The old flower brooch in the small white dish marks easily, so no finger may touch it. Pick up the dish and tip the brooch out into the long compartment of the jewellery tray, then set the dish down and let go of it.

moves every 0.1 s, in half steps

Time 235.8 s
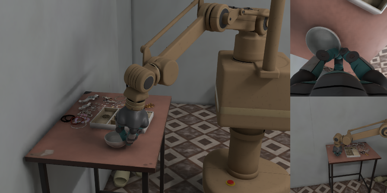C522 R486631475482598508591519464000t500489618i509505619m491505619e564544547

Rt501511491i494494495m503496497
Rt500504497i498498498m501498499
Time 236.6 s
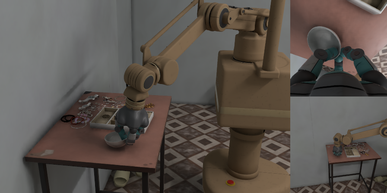C522 R486631475482598508591519463008t500486618i513507616m488507617e564543547

R501460502t500483501i515509501m485509501
R503430505t500484501i516509502m485509502
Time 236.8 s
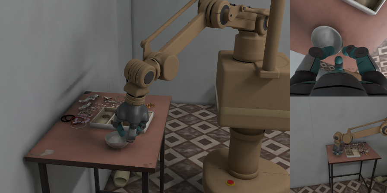C522 R486626475482598508591519463028t500475619i521512617m479512617e565541547

R507406510t500487501i514508503m486508503
R518396518t500489500i512507502m488507502
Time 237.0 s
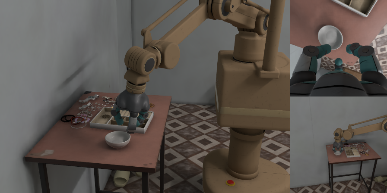C522 R487615476482598507591519463045t500468619i529517618m472516618e566533549

R527402527t500489501i511507502m488507502
R531420531t500489501i511506501m489506501
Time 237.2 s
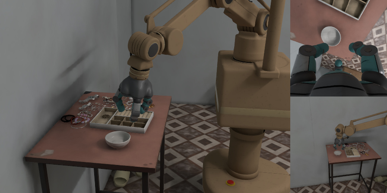C522 R490605479482598507591519463059t500461619i535520619m465520619e568523551

R528440529t500492500i507504500
R518466518i503502500m497502500
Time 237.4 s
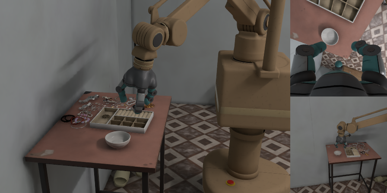C522 R493600482482598507591519463069t500456620i539523620m461523620e571515554

hold
hold
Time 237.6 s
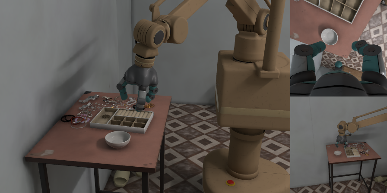C522 R494599482482598507591519463070t500455619i539523620m461523620e572513555

hold
hold
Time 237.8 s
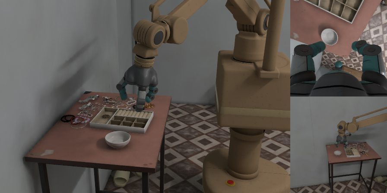C522 R494599482482598508591519463070t500455619i539523620m461523620e572513555

hold
hold
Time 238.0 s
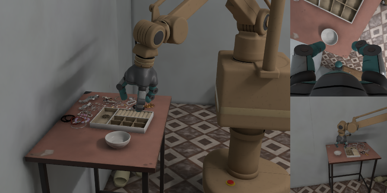C522 R494600482482598508591519463070t500455619i539523620m461523620e572513555

hold
hold
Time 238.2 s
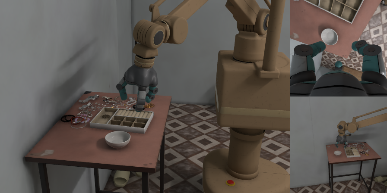C522 R494600482482598508591519463070t500455619i539523620m461523620e572513555

hold
hold
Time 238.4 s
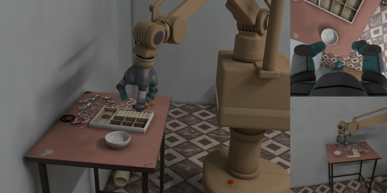C522 R494600482482598508591519463070t500455619i539523620m461523620e571513555

hold
hold
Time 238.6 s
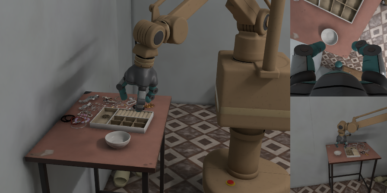C522 R494600482482598508591519463070t500455619i539523620m461523620e571513555

hold
hold
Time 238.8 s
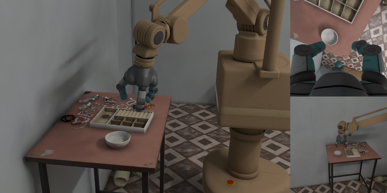C522 R494600482482598508591519463070t500455619i539523620m461523620e571513555

done
